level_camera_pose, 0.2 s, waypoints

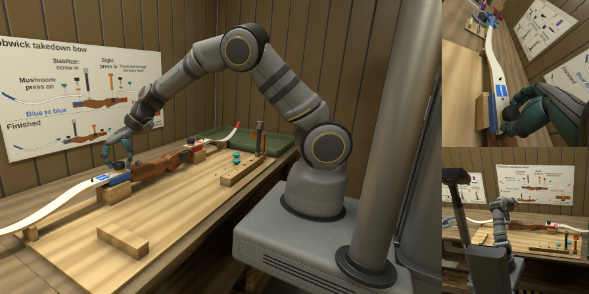R -290 272 692, 1 100 1, -98 2 -20, 34, tips 13 16 104, 20 62 105, 5 63 105. Base. Camera 388, 1 29 96, 100 -3 0
R427568423501600501402502480034t500500500i500500500m500500500 B500500500

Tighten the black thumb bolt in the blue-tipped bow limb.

R427568423500600500455500411024t499503500i500494500m500493500
